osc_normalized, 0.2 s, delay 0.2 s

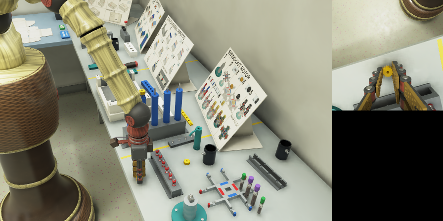R 422 -536 23, 0 0 -100, 25 97 0, 20. Base. Camera 206 -1293 886, 31 75 -59, 93 -36 3

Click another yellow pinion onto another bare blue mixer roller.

[0.002, 0.000, 0.269, 0.000, 0.000, 0.000, 1.00, 0.000, 0.000, 0.000]
